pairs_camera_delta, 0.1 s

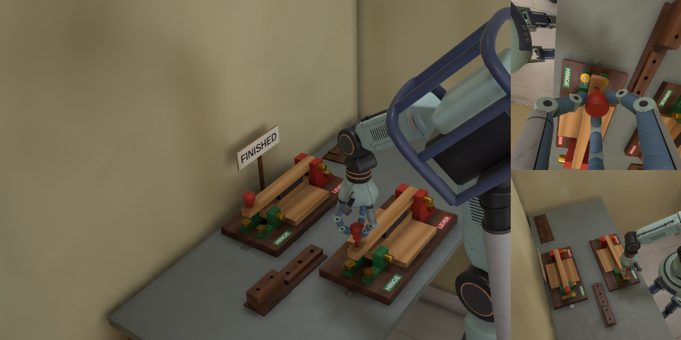R 253 144 1566, 7 85 52, -57 -39 72, 28, tips 0 -21 145, 20 12 146, -18 11 146. Base. Camera 1150, -9 -85 -52

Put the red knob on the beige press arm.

position x=+0 y=+3 z=+2 rotation rx=+0.1 ry=-0.1 rz=+0.2 grip=-15 thumb thumb_x=+0 thumb_y=+28 thumb_z=-16 index index_x=-35 index_y=-21 index_z=-27 middle middle_x=+35 middle_y=-21 middle_z=-28 | base forward=+0 left=+0 turn_left=+0.0
